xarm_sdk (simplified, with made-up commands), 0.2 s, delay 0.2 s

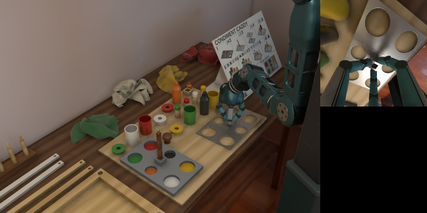R 369 3 41, 0 0 -100, -89 -45 0, 20, tips 0 -15 150, 17 10 152, -18 10 152. Base. Camera -532 614 887, 76 -28 -59, -37 -93 -5
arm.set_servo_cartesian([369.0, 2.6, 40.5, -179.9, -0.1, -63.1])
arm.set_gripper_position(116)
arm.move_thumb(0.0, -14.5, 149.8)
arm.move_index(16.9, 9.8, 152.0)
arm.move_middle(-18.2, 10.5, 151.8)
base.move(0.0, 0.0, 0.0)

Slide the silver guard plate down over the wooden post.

arm.set_servo_cartesian([359.5, 6.2, 56.9, -179.9, -0.1, -60.6])
arm.set_gripper_position(29)
arm.move_thumb(0.0, -6.3, 145.7)
arm.move_index(-1.9, -1.1, 141.2)
arm.move_middle(0.6, -0.4, 142.1)
base.move(-0.2, 0.0, 0.0)
